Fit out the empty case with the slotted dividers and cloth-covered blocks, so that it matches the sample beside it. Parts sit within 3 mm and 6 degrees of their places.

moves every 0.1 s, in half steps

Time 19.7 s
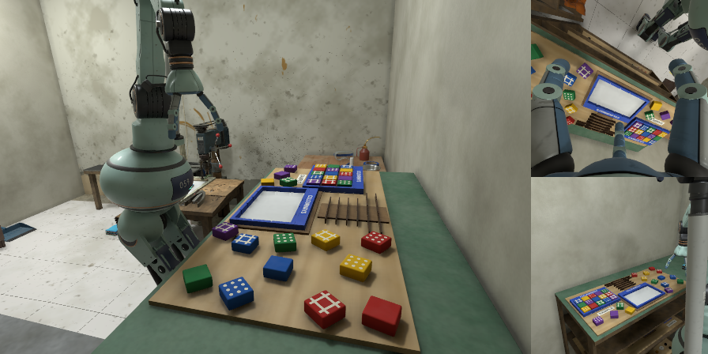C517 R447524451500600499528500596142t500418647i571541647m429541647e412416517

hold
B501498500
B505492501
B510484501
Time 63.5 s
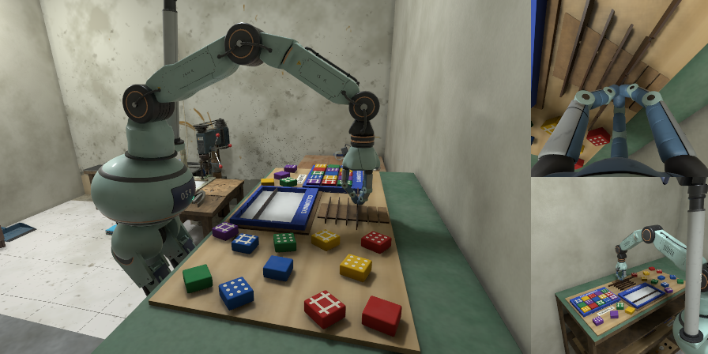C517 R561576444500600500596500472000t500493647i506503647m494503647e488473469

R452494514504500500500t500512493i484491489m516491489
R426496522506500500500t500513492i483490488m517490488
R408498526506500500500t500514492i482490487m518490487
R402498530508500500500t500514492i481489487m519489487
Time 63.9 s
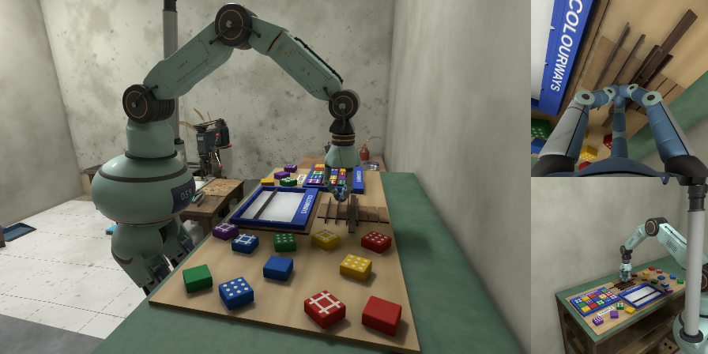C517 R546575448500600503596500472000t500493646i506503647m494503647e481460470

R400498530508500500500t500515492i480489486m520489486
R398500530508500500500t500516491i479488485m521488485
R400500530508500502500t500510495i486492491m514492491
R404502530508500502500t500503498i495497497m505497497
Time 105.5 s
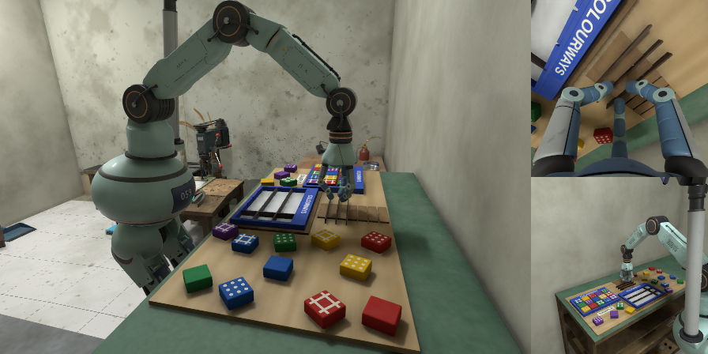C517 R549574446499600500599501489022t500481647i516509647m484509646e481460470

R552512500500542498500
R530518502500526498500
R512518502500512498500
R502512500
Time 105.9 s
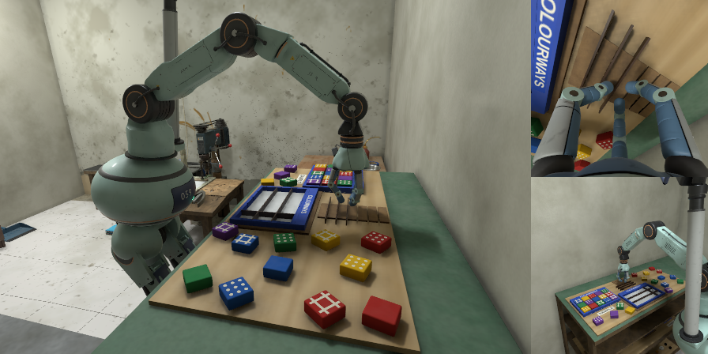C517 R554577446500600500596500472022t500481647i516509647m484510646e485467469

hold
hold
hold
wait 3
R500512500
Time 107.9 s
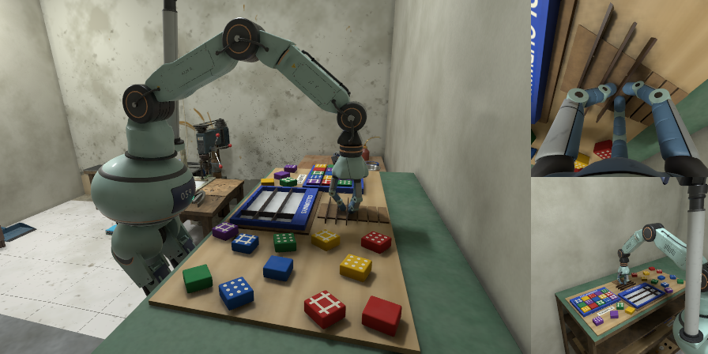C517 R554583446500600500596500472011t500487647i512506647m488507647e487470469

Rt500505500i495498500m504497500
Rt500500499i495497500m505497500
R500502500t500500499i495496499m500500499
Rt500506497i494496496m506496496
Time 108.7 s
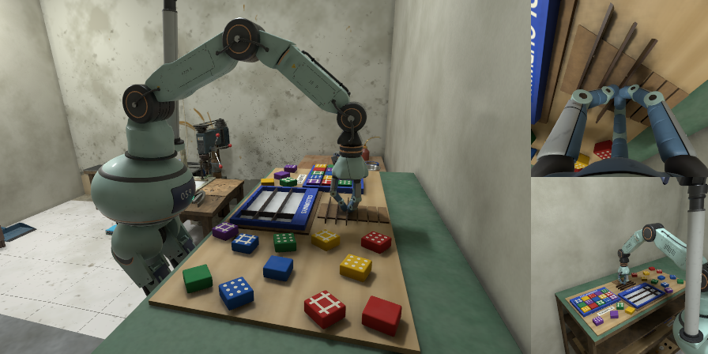C517 R554583446500600500596500472000t500491646i505504645m494504645e487470469

R500492500
R500478500500498500500
R500460500500496500500
R490456502500488500500
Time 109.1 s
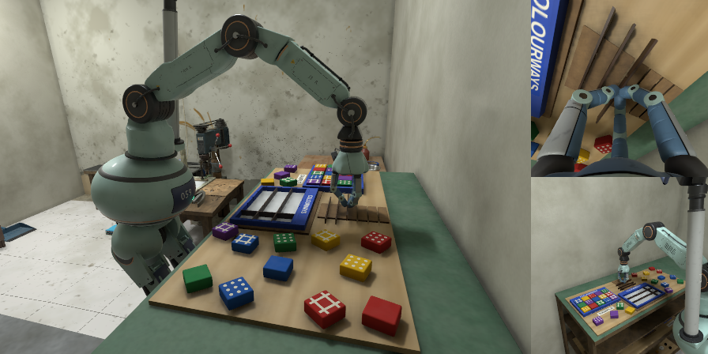C517 R554578446500600500597500474000t500491646i505504645m494504645e486467469

R472466506500472502500
R452480510500458502500
R436490512500446500500
R428494514500440500500
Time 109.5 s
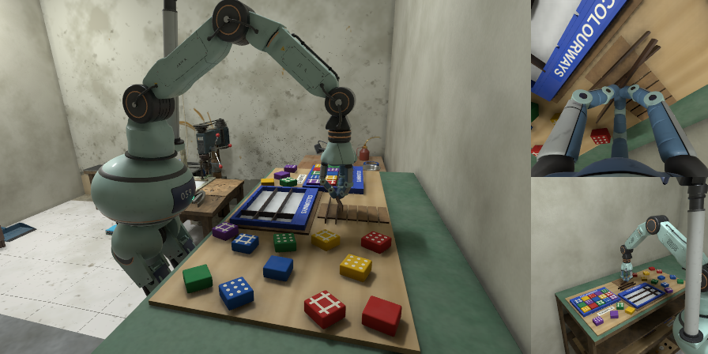C517 R545573448500600500600500503000t500491646i505504645m494504645e480457471

R426496516500438500500
R426500516500438500500
R426500514500440502500
R426500514500440502500
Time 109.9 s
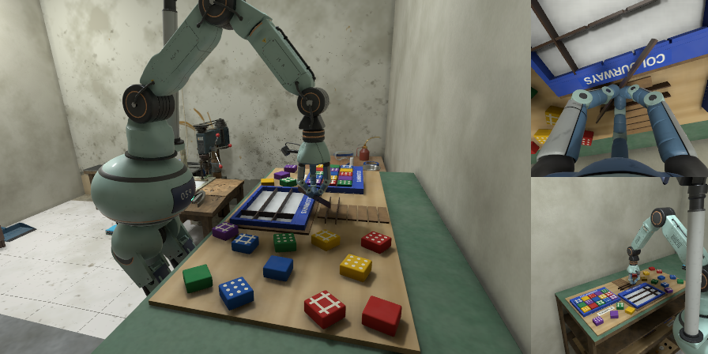C517 R530573451501600499590499543000t500491646i505504645m494504645e472447472

R424500514500438502500
R424500514500438502500
R424500516500438500500
R428500516500440500500
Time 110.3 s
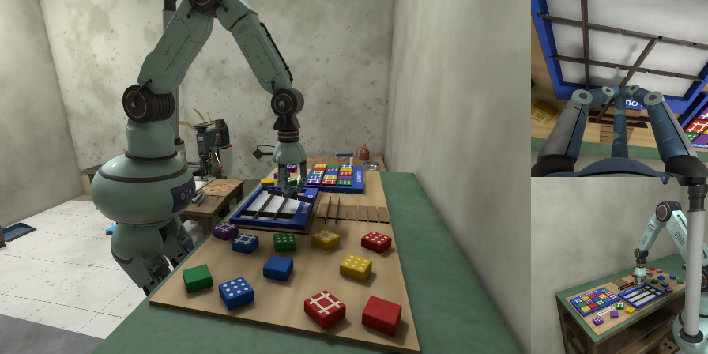C517 R512573454501600499557500582000t500491646i505504645m494504645e465439474

R436502512500446502500
R452508508500460502500
R474516506502476502500
R490516502
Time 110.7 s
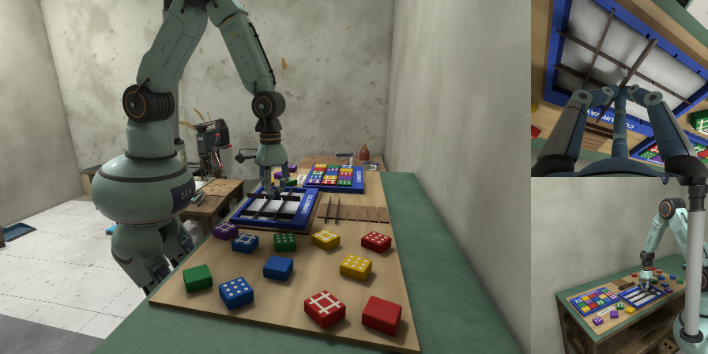C517 R501575456501600500529500596000t500491646i505504645m494504645e462437474

R498512500500498500500
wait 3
R500500500
hold
hold
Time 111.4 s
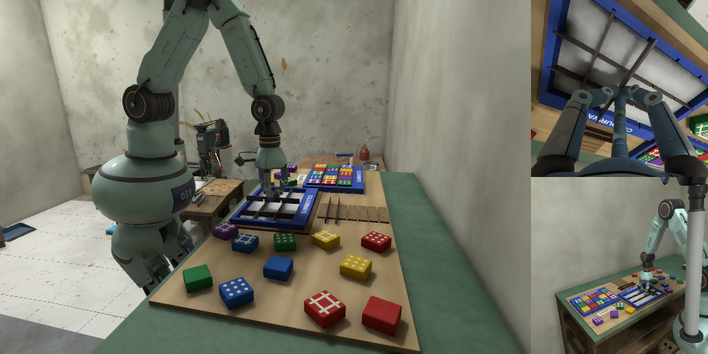C517 R501576456501600500528500596000t500491646i505504645m494504645e463438473

R500502502500498502500
R502506504498498508500
R502510504498498510500
hold
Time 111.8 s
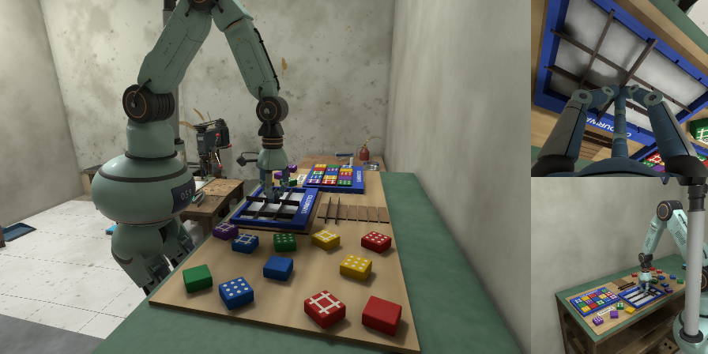C517 R501578456496600499527502596000t500491646i505504645m494504645e465439474

R500504498
hold
R498502498
R500502496
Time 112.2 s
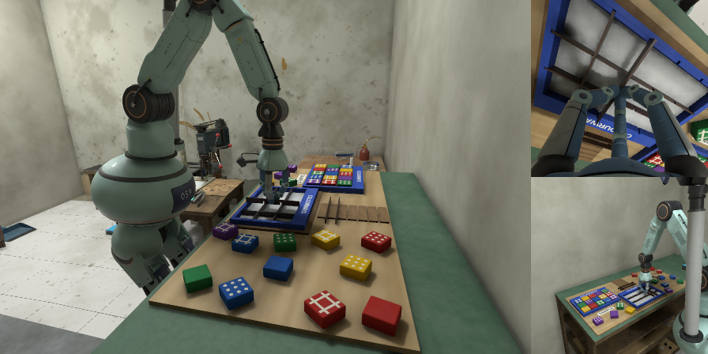C517 R501578456496600499527502596000t500492646i505504645m495504645e465440473

R500504496
R500504498498500496500
R500504500498500494500
R500502502
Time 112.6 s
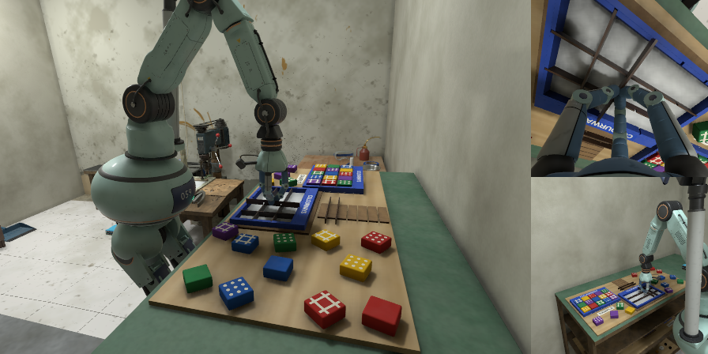C517 R501579456498600498527503596000t500492646i505504645m495504645e465440473

R500502502500500498500
R500502504500500498500
R500502504500500498500
hold
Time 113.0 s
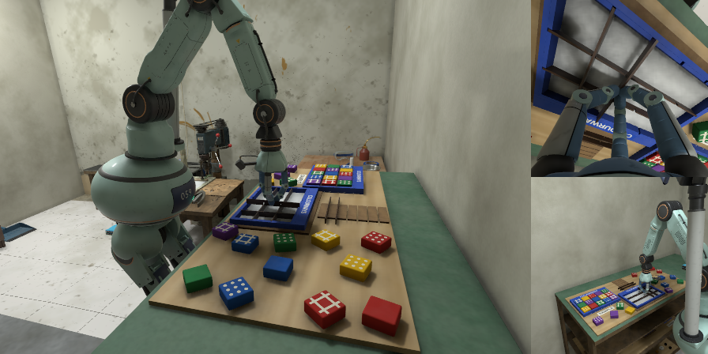C517 R501579456500600498527502596000t500491646i505504645m495504645e465439473

R500504502
R500506500
R500508500
R500510500
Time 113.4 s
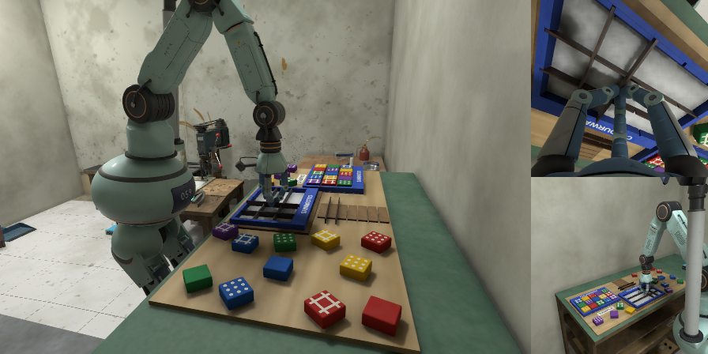C517 R501581456500600498527502596000t500491646i505504645m495504645e466440473

R500510500
R500510500
R500508500
hold
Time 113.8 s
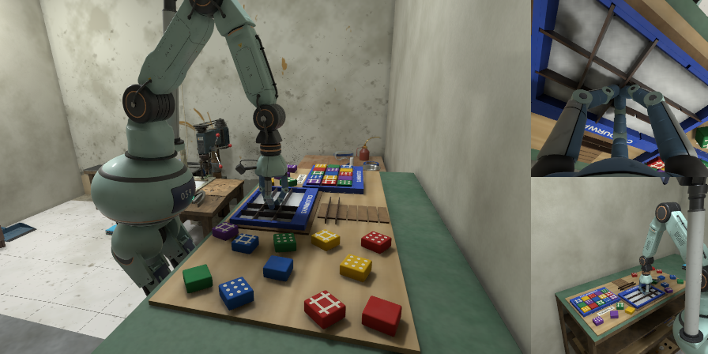C517 R501583456500600498527502596000t500491646i505504645m495504645e467442472

hold
Rt500523486i475484478m525484479
Rt500511495i488492492m512492492
Rt500499500i501500500m499500500
Rt500498500i502501500m498501500
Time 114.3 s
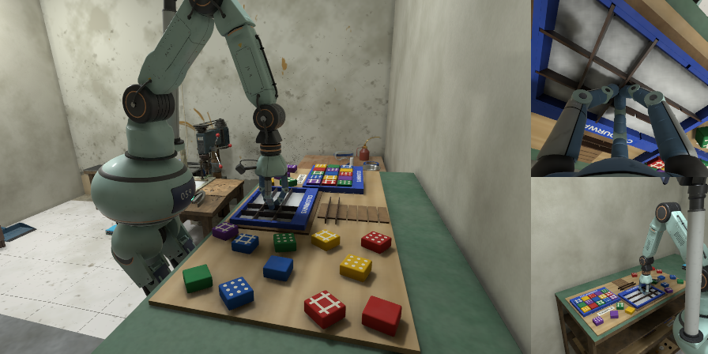C517 R501582456500600498527502596002t500490647i506505646m493505646e467441472

Rt500496500i503502500m497502500
Rt500492499i508504500m493504500
Rt500491500i509504501m493503501
Rt500495500m494503501
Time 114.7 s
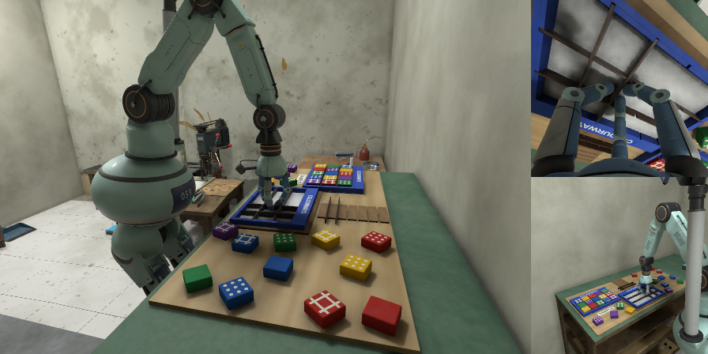C517 R501582456500600498527502596015t500481646i511508645m488508645e467442472

Ri506502501m495502501
R500484500500502500500t500501500i506502501m495502501
R500464500i507502502m494502502
R508460498500512500500i503500501m498500501
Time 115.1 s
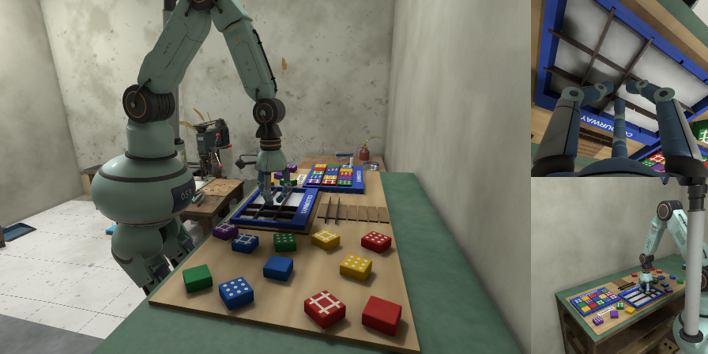C517 R501577456500600498529502596023t500481646i517510647m483510647e464439473

R520468496500526500500i500499500
R540482492500542500500
R558490490500556500500i499500500m501500500
R566496488500562500500i499500500
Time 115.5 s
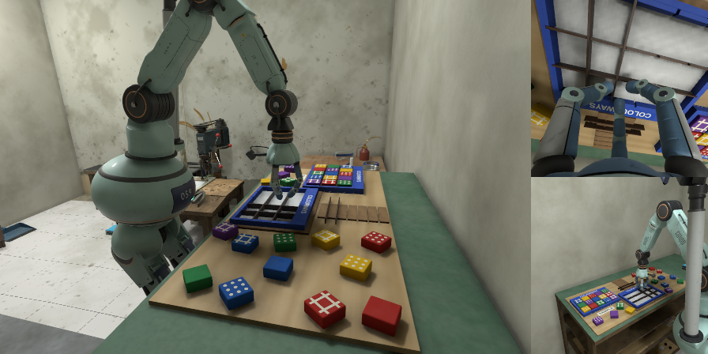C517 R511574454499600498560502580022t500481647i517509647m483509647e465439474

R568498486500562500500
R570500486500564498500
R570502488500564498500
R568502488500564498500
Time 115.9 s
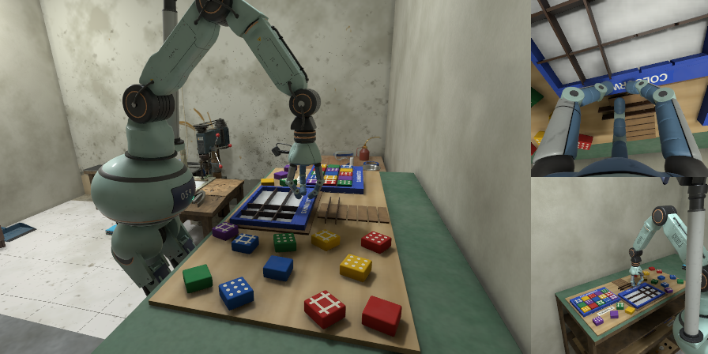C517 R526574452499600499590502544021t500481647i516509647m484510647e471446473

R568500486500564498500
R568500486500564498500
R568502488500564498500
R564504488500560498500
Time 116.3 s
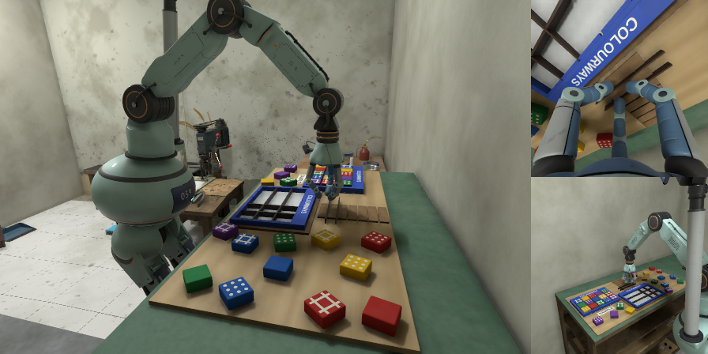C517 R541574449499600500600501497021t500481647i516509647m484510647e478454471

R556506490500554498500
R538514494500538498500
R520520496498520498500
R506516498498508498500
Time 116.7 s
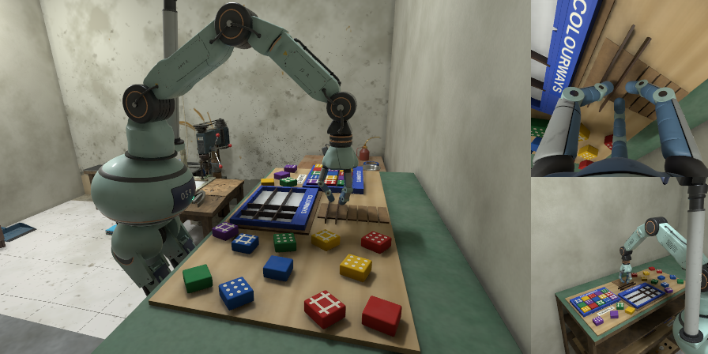C517 R548577448500600500596500473021t500481647i516509647m484510647e482461470

R500508500
R500504500500500500500
hold
R500500500
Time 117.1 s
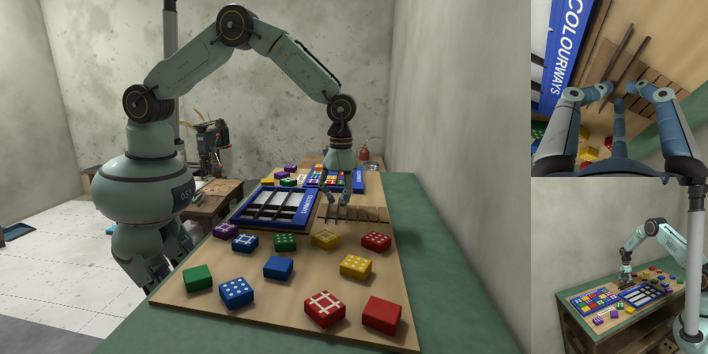C517 R548578448500600500596500472021t500481647i516509647m484510647e483462470

hold
hold
hold
R500510500
R500522500
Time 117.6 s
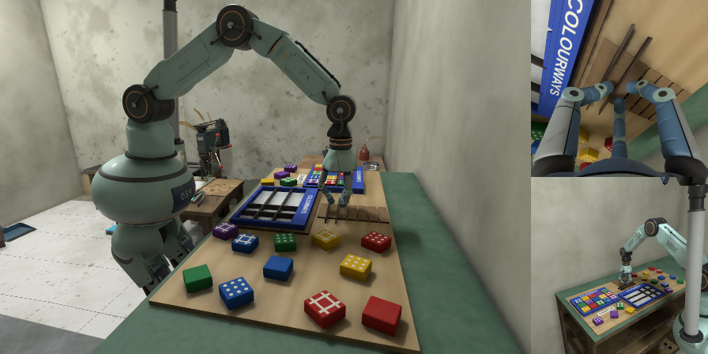C517 R548579448500600500596500472021t500481647i516509647m484510647e483462470

R500526500
R500522502
R498514502
hold
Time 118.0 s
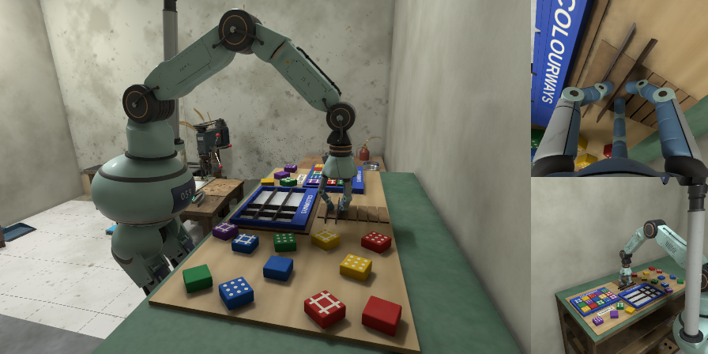C517 R548583448500600500596500473021t500481646i516509647m484510647e484465470

hold
hold
Rt500505500i496498500m504497500
hold
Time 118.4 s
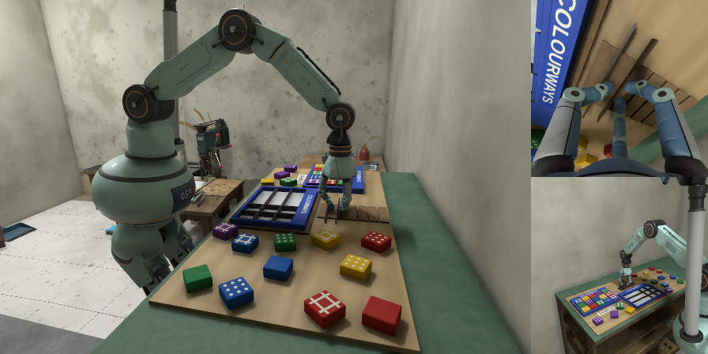C517 R548583448500600499596500473017t500484647i515509647m486509647e484465470

Rt500505500i496498500m504497500
Rt500505500i496497500m505497500
Rt500505500i496497500m505497500
Rt500505500i496497500m505497500
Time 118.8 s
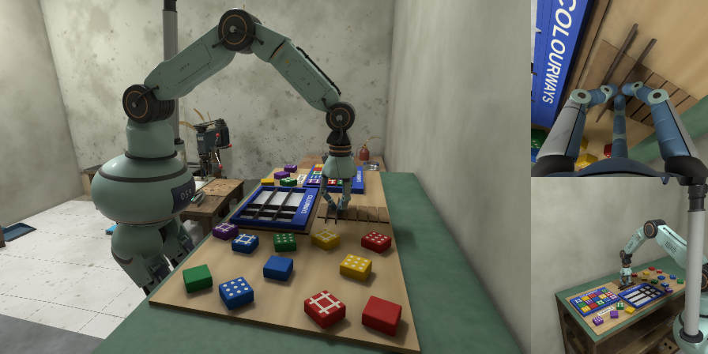C517 R548583448500600499596500472007t500489647i511506647m490506647e484465470

Rt500500499i495497500m501499500
Rt500499499i495497499
R500502500i494496499
Rt500507497i493495495m508495495
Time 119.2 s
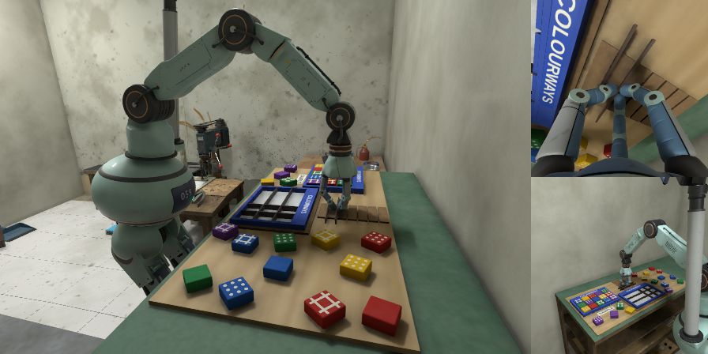C517 R548583448500600500596500472005t500488647i507505647m491506647e484465470

Rt500517491i482489486m520488486
Rt500525485i473483475m529483476
Rt500525484i472482474m530482474
R500494500m529482474
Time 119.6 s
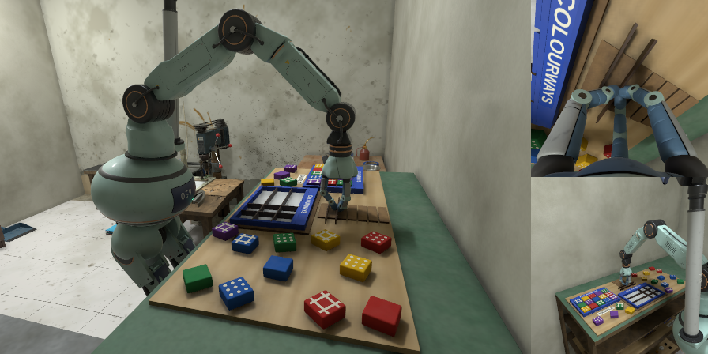C517 R548583448500600500596500472000t500492645i505505645m495505645e484465470

R500486500
R500468500500498500500
R498456502500494500500
R486462508500480500500
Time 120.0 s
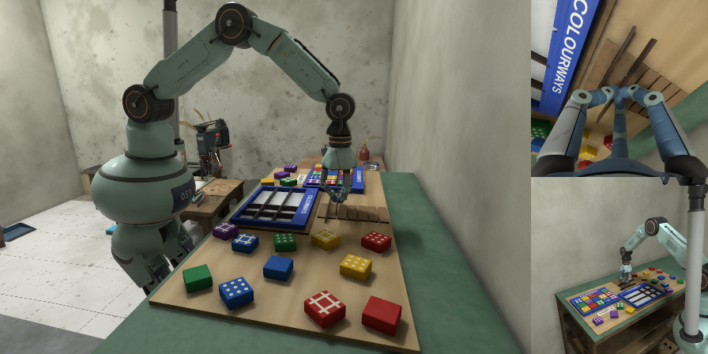C517 R547576448500600499597500476000t500492645i505504645m495504645e482461471

R472476514500466500500
R456486520502452502500
R444492526502442502500
R440496530500438500500
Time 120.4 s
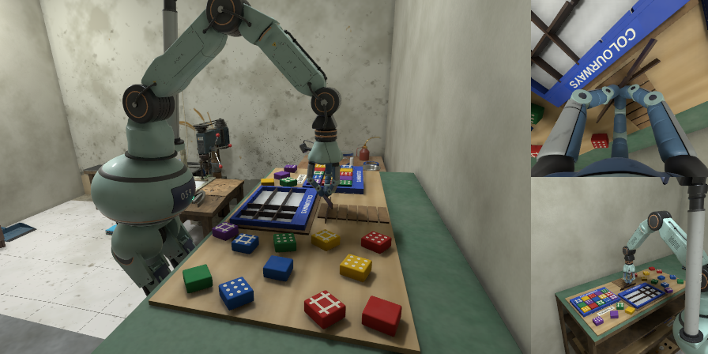C517 R537573453500600500599500514000t500492645i505504645m495504645e477453473

R440498530500438500500
R440498530500438500500
R438500530500438502500
R440500530500438502500
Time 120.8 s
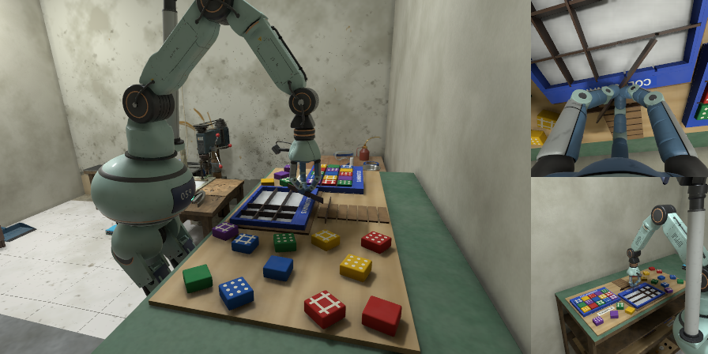C517 R523573460500600499582500558000t500492645i505504645m495504645e471444476

R440500530500438500500
R440500530502438500500
R440500530502438502500
R446502528500446502500
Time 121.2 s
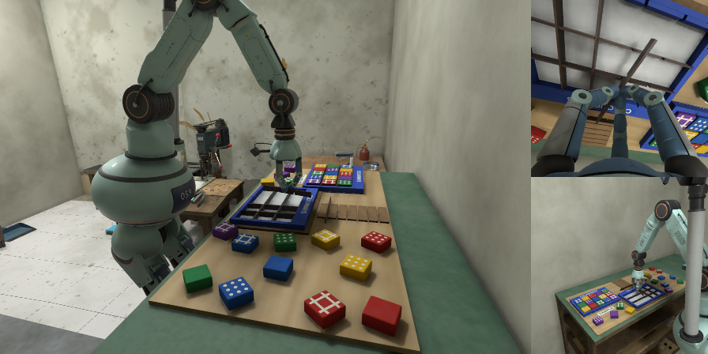C517 R510573466501600500547500588000t500492645i505504645m495504645e465438479

R452506524500452500500
R468512516500466500500
R486516506500482500500
R496514502
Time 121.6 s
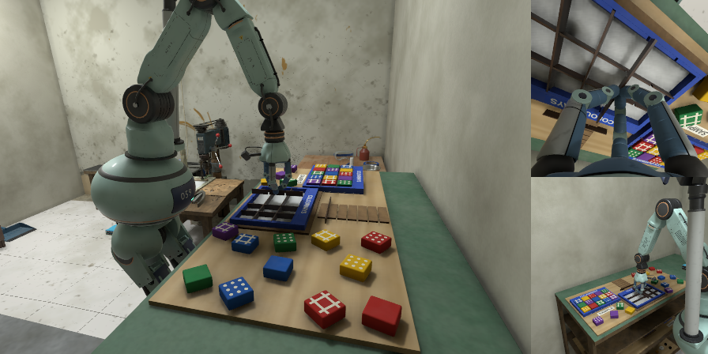C517 R504576469501600499527500596000t500492645i505504645m495504645e464437480

R500508500
hold
hold
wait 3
R500502502500500504500
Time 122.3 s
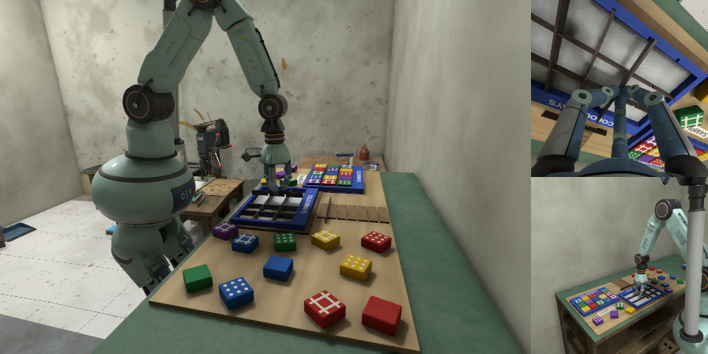C517 R505576469501600500528500596000t500492645i505504645m495504645e465437480

R502506504500500508500
R502508502498500508500
R500506500
R500504498
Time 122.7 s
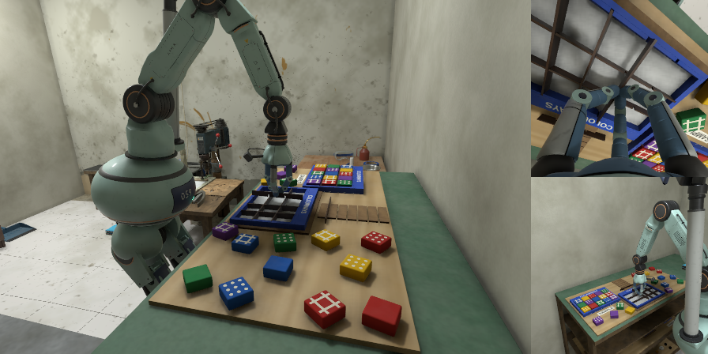C517 R505578469496600499528502596000t500492645i505504645m495504645e467439480

hold
R498502498
R498502496t500524484
R500504496500500498500
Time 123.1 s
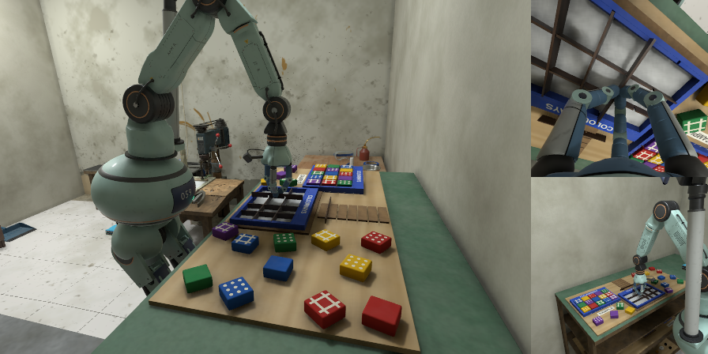C517 R504578468496600499528502596000t500492645i505504645m495504645e467439480

R500504498500500496500
R500504502498500494500
hold
R500502504
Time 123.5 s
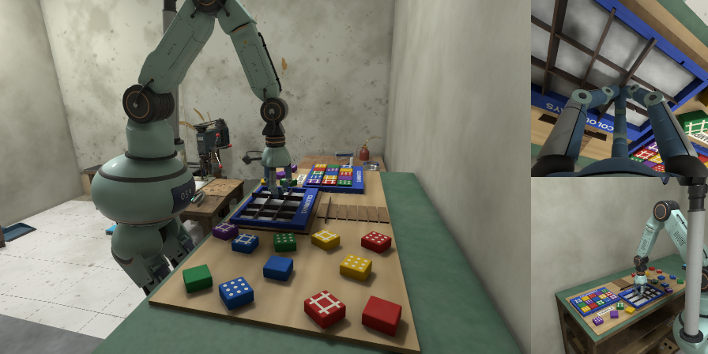C517 R505579468499600498528502596000t500492645i505504645m495504645e467439480

R500502504500500498500
R500502502
R500502502
R500504502
